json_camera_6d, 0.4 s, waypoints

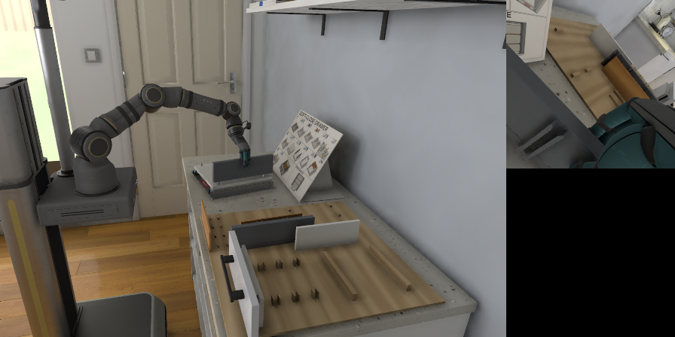R -36 -19 1416, -2 92 38, 43 35 -83, 11, tips 13 27 104, 18 50 105, 4 50 105. Base. Camera 627, 2 -93 -37
{"arm": {"position": [-0.036, -0.019, 1.416], "rotation": [0.903, -0.146, 0.405, 0.430, 0.354, -0.830], "gripper": 0.011, "thumb": [0.013, 0.027, 0.104], "index": [0.018, 0.050, 0.105], "middle": [0.004, 0.050, 0.105]}, "base": [0.000, 0.000, 0.000]}

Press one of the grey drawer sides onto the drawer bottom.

{"arm": {"position": [-0.036, -0.017, 1.416], "rotation": [0.906, -0.143, 0.398, 0.422, 0.355, -0.834], "gripper": 0.000, "thumb": [0.013, 0.043, 0.099], "index": [0.017, 0.040, 0.102], "middle": [0.004, 0.044, 0.102]}, "base": [0.000, 0.000, 0.000]}
